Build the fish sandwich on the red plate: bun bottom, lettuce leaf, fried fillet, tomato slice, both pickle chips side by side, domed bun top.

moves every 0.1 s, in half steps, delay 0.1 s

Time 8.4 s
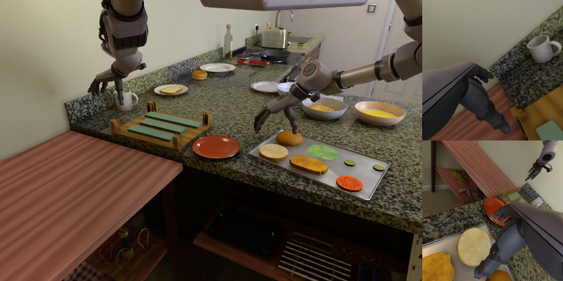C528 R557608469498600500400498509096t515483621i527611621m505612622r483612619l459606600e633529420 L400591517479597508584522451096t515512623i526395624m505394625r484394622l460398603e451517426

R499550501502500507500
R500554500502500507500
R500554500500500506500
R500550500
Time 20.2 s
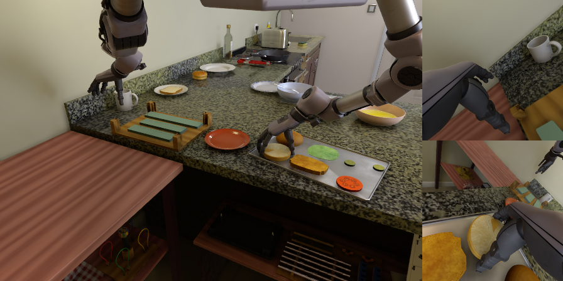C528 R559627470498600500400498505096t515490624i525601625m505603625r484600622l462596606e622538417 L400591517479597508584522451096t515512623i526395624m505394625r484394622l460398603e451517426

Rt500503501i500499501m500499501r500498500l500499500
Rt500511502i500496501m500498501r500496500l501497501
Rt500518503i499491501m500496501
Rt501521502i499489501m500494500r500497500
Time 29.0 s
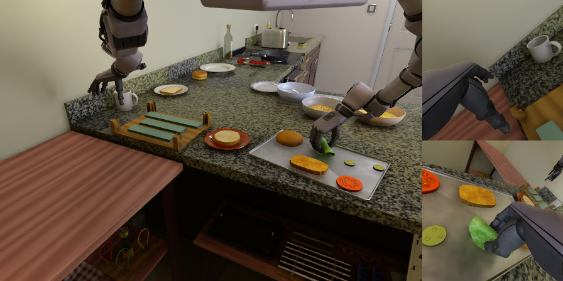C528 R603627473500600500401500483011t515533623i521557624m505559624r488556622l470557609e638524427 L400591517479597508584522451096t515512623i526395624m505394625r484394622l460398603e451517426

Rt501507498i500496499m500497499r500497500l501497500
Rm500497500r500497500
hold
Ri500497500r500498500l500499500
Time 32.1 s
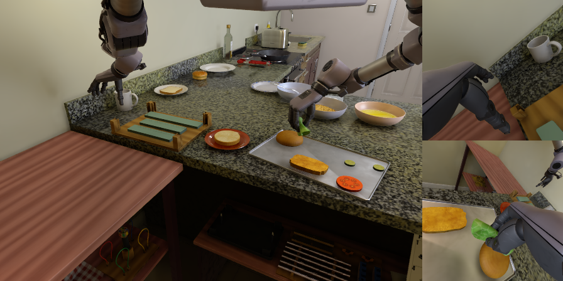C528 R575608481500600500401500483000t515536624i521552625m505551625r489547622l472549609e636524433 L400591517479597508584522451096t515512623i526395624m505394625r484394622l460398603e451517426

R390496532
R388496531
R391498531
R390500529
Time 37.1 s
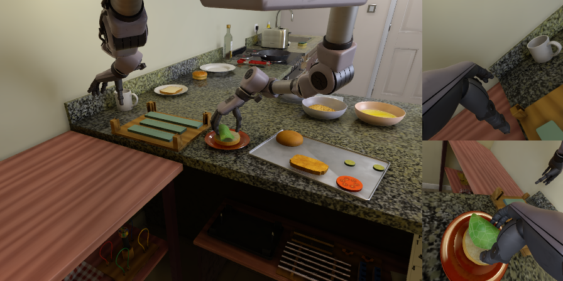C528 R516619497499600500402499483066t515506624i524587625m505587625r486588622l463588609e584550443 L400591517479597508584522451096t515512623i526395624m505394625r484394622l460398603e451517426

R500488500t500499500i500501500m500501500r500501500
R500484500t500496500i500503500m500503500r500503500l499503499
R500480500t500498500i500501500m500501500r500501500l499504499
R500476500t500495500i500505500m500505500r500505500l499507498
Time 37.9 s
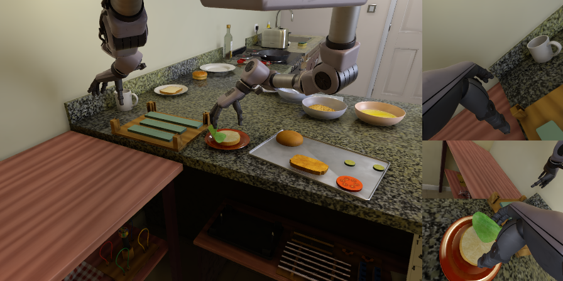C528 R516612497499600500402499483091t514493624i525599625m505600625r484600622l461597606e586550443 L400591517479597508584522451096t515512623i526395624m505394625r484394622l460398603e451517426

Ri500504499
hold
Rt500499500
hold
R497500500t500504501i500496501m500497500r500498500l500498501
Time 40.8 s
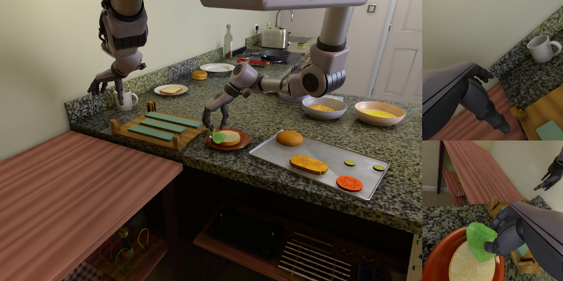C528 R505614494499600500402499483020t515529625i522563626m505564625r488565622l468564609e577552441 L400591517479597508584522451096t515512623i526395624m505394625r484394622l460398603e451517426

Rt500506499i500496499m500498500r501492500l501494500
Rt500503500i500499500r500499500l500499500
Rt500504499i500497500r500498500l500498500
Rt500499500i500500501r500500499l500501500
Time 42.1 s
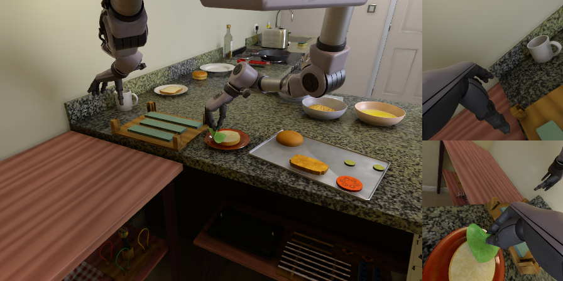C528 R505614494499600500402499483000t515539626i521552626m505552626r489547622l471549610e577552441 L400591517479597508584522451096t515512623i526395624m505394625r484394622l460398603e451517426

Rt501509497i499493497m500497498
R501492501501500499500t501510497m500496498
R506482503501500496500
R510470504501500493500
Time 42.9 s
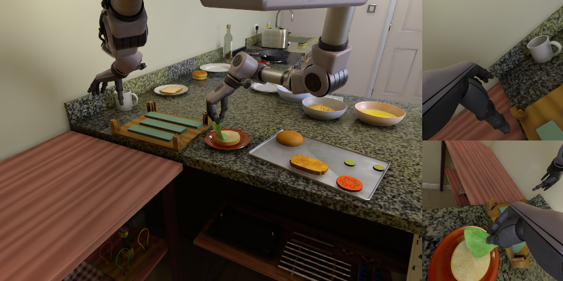C528 R509604495507600502402507483000t514540626i521552626m505552626r489547622l472549609e580551442 L400591517479597508584522451096t515512623i526395624m505394625r484394622l460398603e451517426

R542470511502500483500
R546480512502500483500
R544490511502500483500
R540496509502500486500
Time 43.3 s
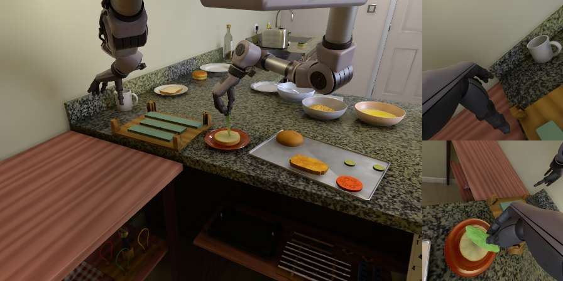C528 R518598497519598503403519483000t514540626i521552626m505552626r489547622l472549609e585550445 L400591517479597508584522451096t515512623i526395624m505394625r484394622l460398603e451517426

R530500506501500490500
R519500503501500493500
R507500501
hold
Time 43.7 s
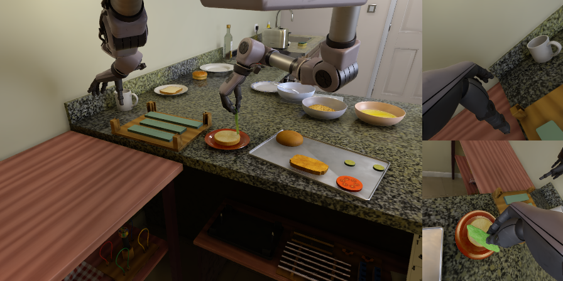C528 R524598498526597505405526484000t514540626i521552626m505552626r489547622l472549609e587549446 L400591517479597508584522451096t515512623i526395624m505394625r484394622l460398603e451517426

hold
hold
hold
hold
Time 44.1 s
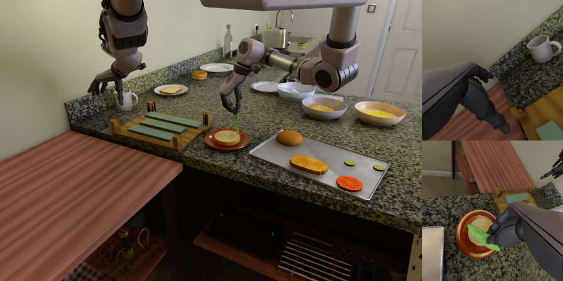C528 R524598498526596505405526483000t514540626i521552626m505552626r489547622l472549609e587549446 L400591517479597508584522451096t515512623i526395624m505394625r484394622l460398603e451517426

hold
hold
R513500504
R526502504
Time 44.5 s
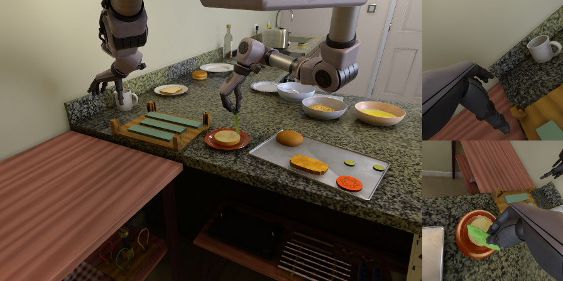C528 R524598498526597505405526483000t514540626i521552626m505552626r489547622l472549609e588549446 L400591517479597508584522451096t515512623i526395624m505394625r484394622l460398603e451517426

R534508507
R527512506
R506518503
R484522496
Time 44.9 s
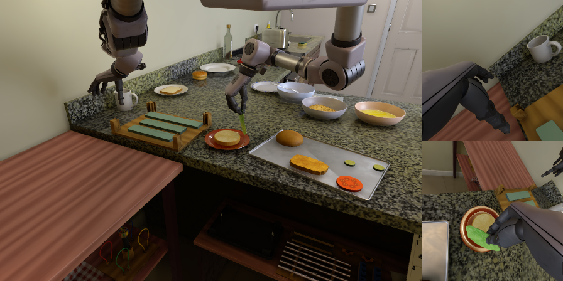C528 R530600499526596505405526484000t514540626i521552626m505552626r489547622l472549609e592548446 L400591517479597508584522451096t515512623i526395624m505394625r484394622l460398603e451517426

R469520493
R464518495
R466516496
R467518494
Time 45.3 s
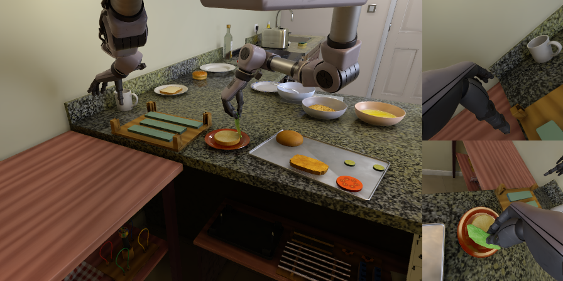C528 R523604498526597504405526483000t514540626i521552626m505552626r489547622l472549609e585550445 L400591517479597508584522451096t515512623i526395624m505394625r484394622l460398603e451517426

R467520494
R469522496
R470524494
R473528494
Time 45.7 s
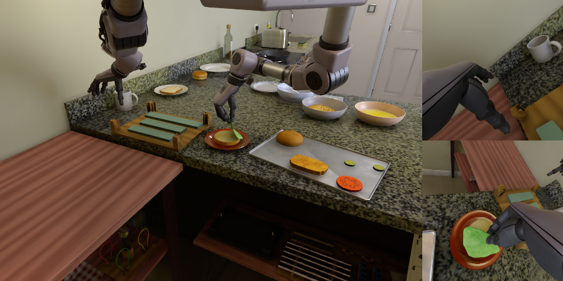C528 R517609497526596505405526483000t514540626i521552626m505552626r489547622l472549609e578551443 L400591517479597508584522451096t515512623i526395624m505394625r484394622l460398603e451517426

R476528494
R474528496
R474528496
R474528496
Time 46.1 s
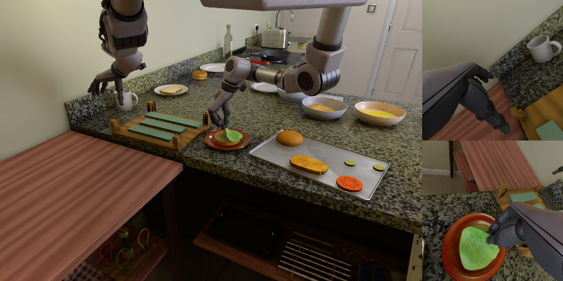C528 R511615496526596504405526483000t514540626i521552626m505552626r489547622l472549609e572551443 L400591517479597508584522451096t515512623i526395624m505394625r484394622l460398603e451517426

R479526497
R483522498t501509497i499493498
R490512499t501505498i500496499m500499499r500503500l499503500
R496504499t501498499i500504500m500505499r499508500l499506500
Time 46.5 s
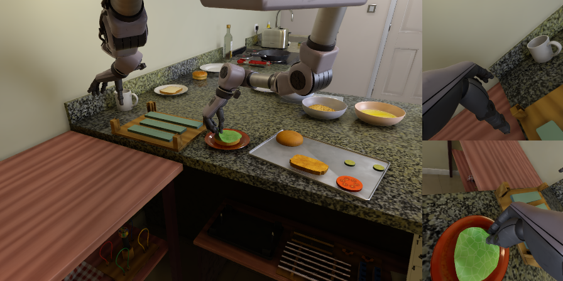C528 R507620496526596505405526483000t514540626i521552626m505551626r489547622l472549609e568551443 L400591517479597508584522451096t515512623i526395624m505394625r484394622l460398603e451517426

Rt501494499i501511501m500509500r499512500l497512500
Rt501494499i501512501m500509500r499508500
Ri501511500m500505500r499507500l499507500
Ri501507499
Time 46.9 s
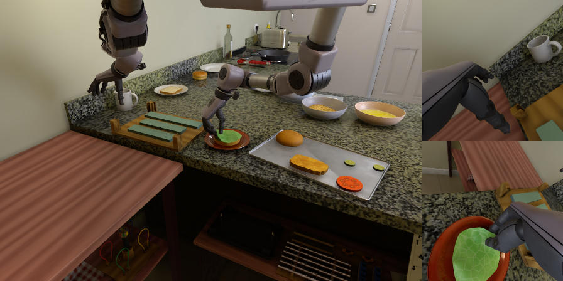C528 R507620495526596505405526483011t515534625i521559627m505560626r488558622l469560609e568551443 L400591517479597508584522451096t515512623i526395624m505394625r484394622l460398603e451517426

Ri500501499
Ri500498499
R499500499499500501500t500498500i500499499m500502500r500502500l500502500
R497500500500500503500t500499500m500501500r500501500
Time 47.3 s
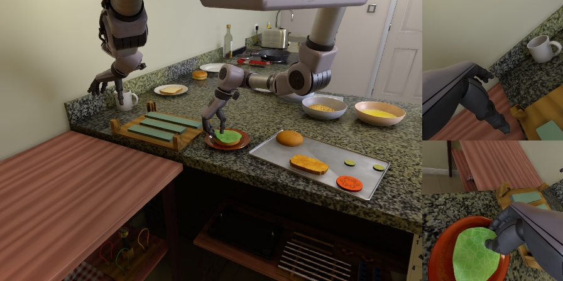C528 R506620495525597504405526483015t515532624i522561625m505561625r488562622l469562609e568551443 L400591517479597508584522451096t515512623i526395624m505394625r484394622l460398603e451517426

R494498500499500504500t500496500i500504500m500504500r500504500l499504500
R493498499499500504500t500499500i500502500m500501500r500501500l500501500
R490498499500500506500t500496500i500504500m500504500r500504500l499504500
R489496498499500507500t500499500i500501500m500501500r500501500l500501500
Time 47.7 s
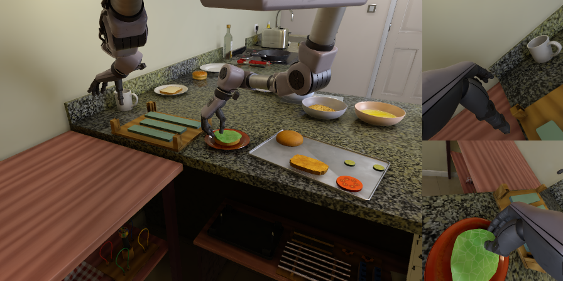C528 R505620495522597504404523483021t515529624i522565625m505564625r488565622l468566609e568551443 L400591517479597508584522451096t515512623i526395624m505394625r484394622l460398603e451517426

R489496498498500509500t500496500i500504500m500504500r500504500l499504500
R489492498498500509500t500499500i500501500m500501500r500501500l500501500
R490488499499500510500t500496500i500504500m500504500r500504500l499504500
R493482499499500510500t500499500i500501500m500501500r500501500l500501500
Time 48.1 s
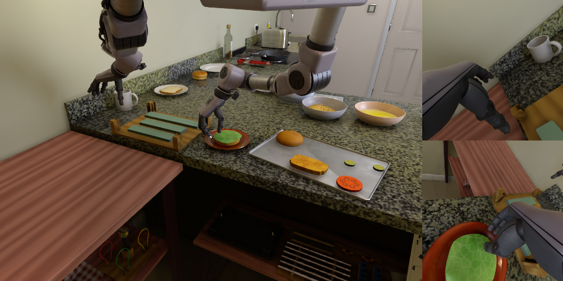C528 R502618495516599503403516483027t515526624i522568625m505568625r487568622l467569610e569551443 L400591517479597508584522451096t515512623i526395624m505394625r484394622l460398603e451517426

R500478500499500510500t500496500i500504500m500504500r500504500l499504500
R503476500499498510500t500493500i501506500m500506500r499506500l499506500
R503484500t500491500i501508500m500508500r499508500l498508500
R501494499499500501500l499505500
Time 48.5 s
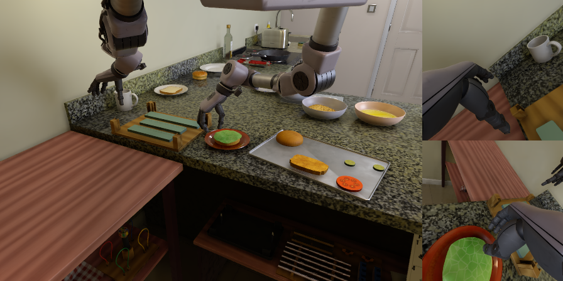C528 R502614495510599502402510482040t515519624i523575625m505574625r487575622l466576610e571551442 L400591517479597508584522451096t515512623i526395624m505394625r484394622l460398603e451517426

hold
hold
R521502489506496503500m500501500
R543502477512490505500t500496500i500504500m500504500r500504500l499504500
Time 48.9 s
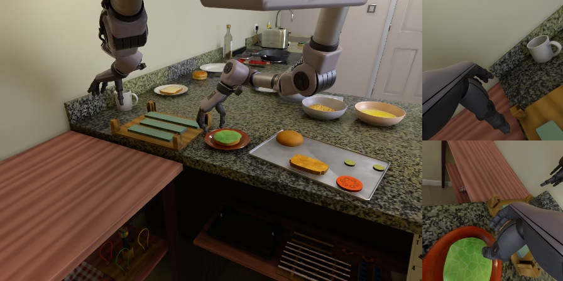C528 R503614494509600503402509482046t515516624i523577625m505577625r486578622l465578610e573552441 L400591517479597508584522451096t515512623i526395624m505394625r484394622l460398603e451517426

R568506461517484508500t500493500i501507500m500507500r499507500l499505500
R576506455522480512500t500490500i501510500m500510500r499510500l498509500
R585508448523478513500t500489500i501510500m500511500r499511500l498509499
R592508446525478514500t500489500i501510500m500511500r499511500l498509498
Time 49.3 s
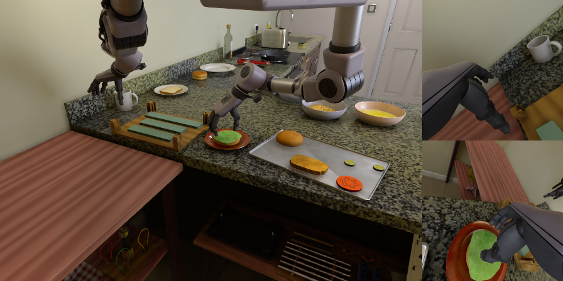C528 R518615485500598519405506470067t515506624i524588626m505588626r486588622l463588609e591552429 L400591517479597508584522451096t515512623i526395624m505394625r484394622l460398603e451517426

R591508448523478516500t500489500i501510500m500511500r499510500l498509497
R591508448523478516500t500492500i501508500r499508500
R594510447523478516500
R592510449522480517500
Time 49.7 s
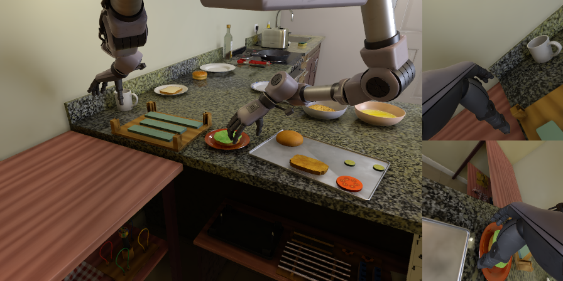C528 R537616475485593534410502456090t514495624i525599626m505599626r485600622l461597606e613544416 L400591517479597508584522451096t515512623i526395624m505394625r484394622l460398603e451517426

R591510450521480519500
R591510450521480519500
R590510452521482519500
R588510451518482519500
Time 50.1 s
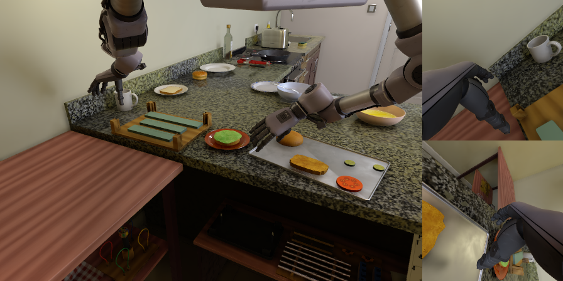C528 R555617465467584543418497443090t514494624i525599626m505599626r484600622l461597606e627533407 L400591517479597508584522451096t515512623i526395624m505394625r484394622l460398603e451517426

R591512450518482519500
R588510453519482520500
R583510456517482520500
R576508458515484519500
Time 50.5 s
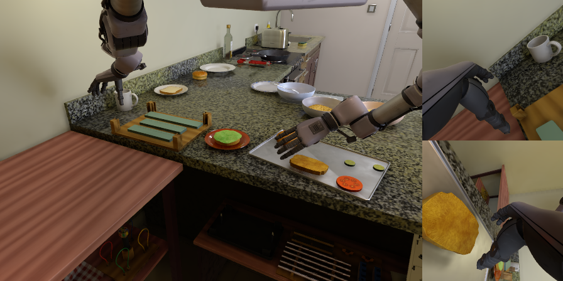C528 R573619454449572547427493432090t514494624i525599626m505599626r484600622l461597606e634526402 L400591517479597508584522451096t515512623i526395624m505394625r484394622l460398603e451517426

R559506467512488516500
R544506475509492511500
R524504489506496505500
R508502497501498501500
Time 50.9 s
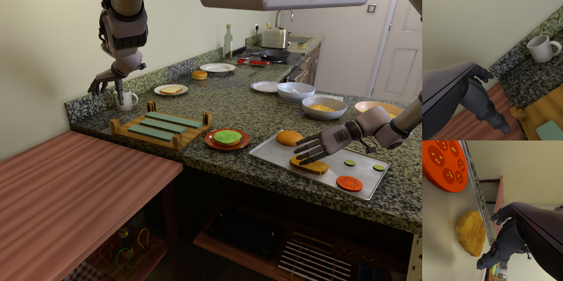C528 R582619449440564548432491427090t514494624i525599626m505599626r484600622l461597606e634525401 L400591517479597508584522451096t515512623i526395624m505394625r484394622l460398603e451517426

R500500500
hold
R501500501
R512500514
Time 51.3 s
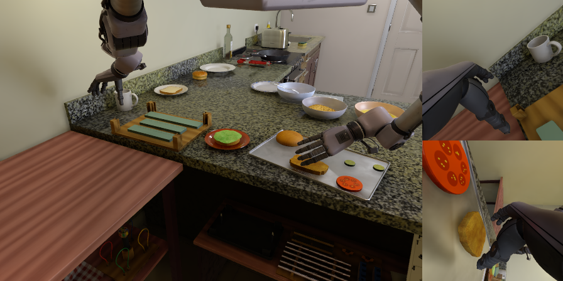C528 R582619449440564548433491427090t514494624i525599626m505599626r484600622l461597606e635525402 L400591517479597508584522451096t515512623i526395624m505394625r484394622l460398603e451517426

R521500527
R524500533
R520500529
R512500516
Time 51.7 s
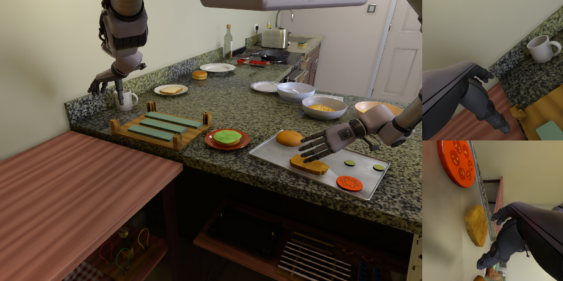C528 R587619455439564548433491427090t514494624i525599626m505599626r484600622l461597606e635525406 L400591517479597508584522451096t515512623i526395624m505394625r484394622l460398603e451517426

hold
hold
hold
R488500486
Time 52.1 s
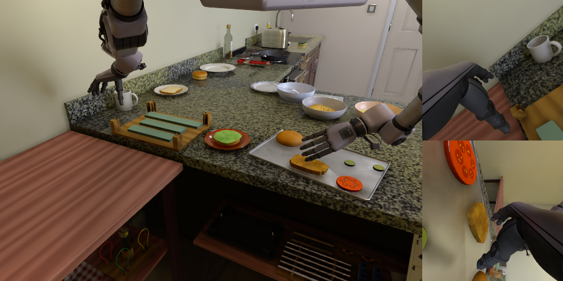C528 R588619456440564548433491427090t514494624i525599626m505599626r484600622l461597606e635525407 L400591517479597508584522451096t515512623i526395624m505394625r484394622l460398603e451517426

R476500473
R472500469
R478500474
R485500484
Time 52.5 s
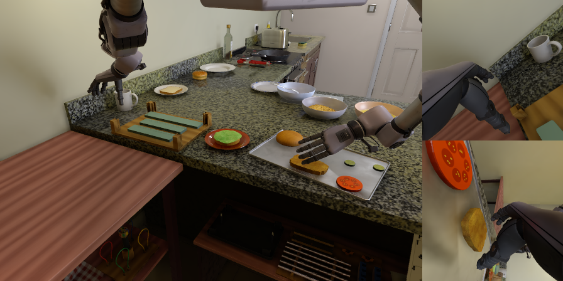C528 R583619450440564548433491427090t514494624i525599626m505599626r484600622l461597606e635525402 L400591517479597508584522451096t515512623i526395624m505394625r484394622l460398603e451517426

hold
hold
hold
R504516501499494501500
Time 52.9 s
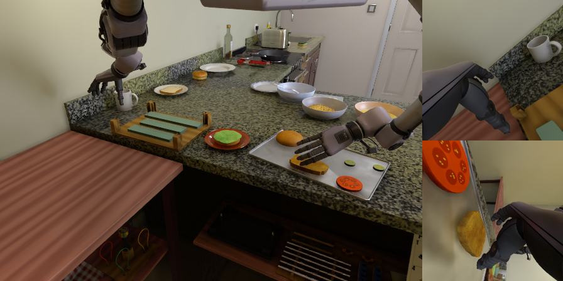C528 R582619449440564548433491427090t514494624i525599626m505599626r484600622l461597606e634525402 L400591517479597508584522451096t515512623i526395624m505394625r484394622l460398603e451517426

R507532504499490501500
R504536504
R501530501
R500518500
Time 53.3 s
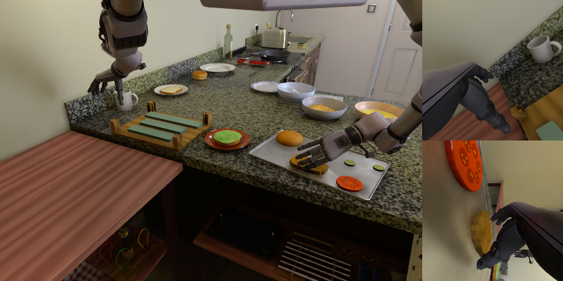C528 R583626450437564545436490424090t514494624i525599626m505599626r484600622l461597606e629531405 L400591517479597508584522451096t515512623i526395624m505394625r484394622l460398603e451517426

hold
Rt501500500
Rt501501500i500499500m500499500r500499500l499505498
Rt501505500i500495500m500495500r500496500l500502499
Rt501508500i499492500m500492500r501492500l500498501
Rt501511500i499491500m500490500r501490500l501495503
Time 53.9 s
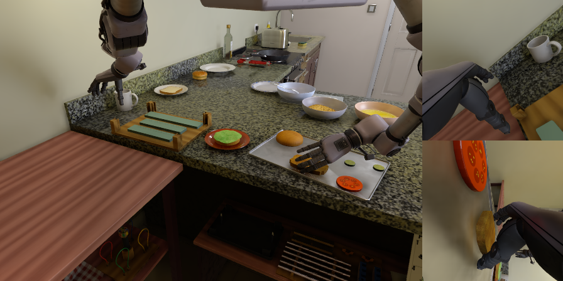C528 R583627450437564545436490424084t514497624i525596626m505596626r485597622l461598605e629531405 L400591517479597508584522451096t515512623i526395624m505394625r484394622l460398603e451517426

Rt501511500i499490500m500490500r501490500l501494503
Rt501504501i500499500m500499500l502492503
Rt501508500i500496500m500499499r500495500l502491502
Rt501509500i500495500r500496500l502492501
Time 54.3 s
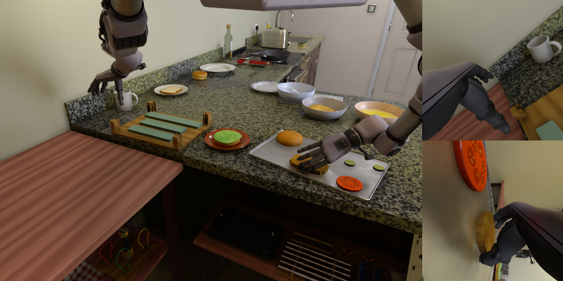C528 R583627450437564545436490424070t514504625i524590626m505588626r486586622l463588609e629531405 L400591517479597508584522451096t515512623i526395624m505394625r484394622l460398603e451517426

Rm500498500l501497499
R500496500
R500492500t501507500i499494500m500499500r500499500l500501498
R500484500t501507500m500499500
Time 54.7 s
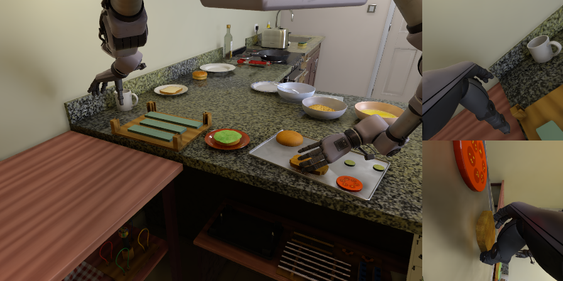C528 R583626450437564545436490424067t514507624i524590625m505586625r486583622l465582609e630531405 L400591517479597508584522451096t515512623i526395624m505394625r484394622l460398603e451517426

R500478500i499493500m500499500r500499500l500499500
R501472499t501507500m500499500
R500468500r500499500
R500472500t501508500m500499500
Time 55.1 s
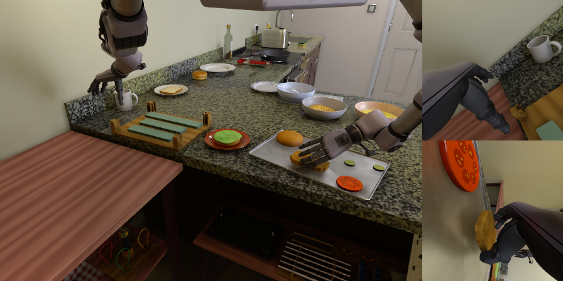C528 R583621450437564545436490424066t515507624i524590625m505585625r486582622l465582609e634526404 L400591517479597508584522451096t515512623i526395624m505394625r484394622l460398603e451517426

R500478500
R500488500500500500500
Ri499493500r500499500
R500500500l500499500
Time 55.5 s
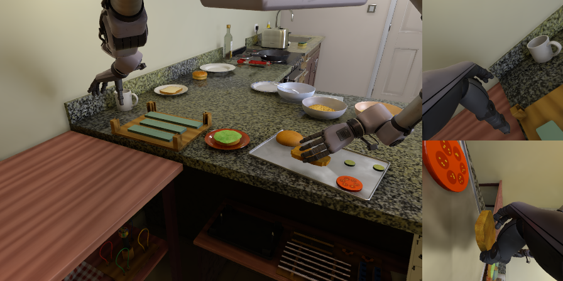C528 R583618450438564544436490424065t515507624i524590625m505584625r486581622l465582609e636524404 L400591517479597508584522451096t515512623i526395624m505394625r484394622l460398603e451517426

hold
R499500501
R485498511
R470496521i499492500
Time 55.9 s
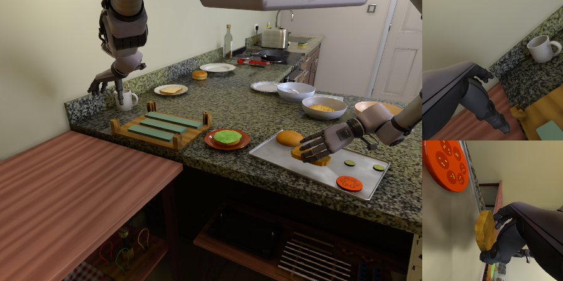C528 R582618450437564544436490424065t515507624i524590625m505584625r486581622l465581609e636524404 L400591517479597508584522451096t515512623i526395624m505394625r484394622l460398603e451517426

R451496536
R437496545
R419494556
R412492561
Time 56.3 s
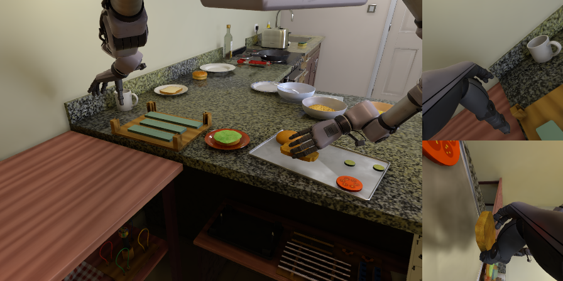C528 R571617458438564545436490424065t515507624i524589625m505584625r486581622l465581609e631530407 L400591517479597508584522451096t515512623i526395624m505394625r484394622l460398603e451517426

R408490565
R408490565
R408492565
R408492565
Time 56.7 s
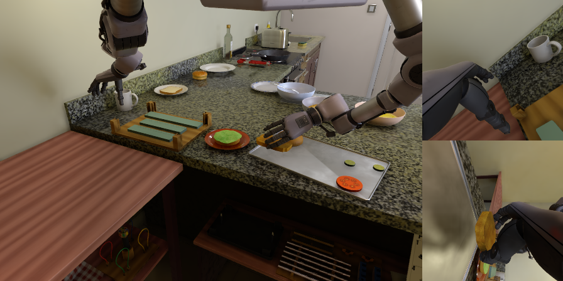C528 R552615472438564545436490424065t515507624i524589625m505584625r486581622l465581609e620539415 L400591517479597508584522451096t515512623i526395624m505394625r484394622l460398603e451517426

R407492567
R408494565
R410498564
R411504562
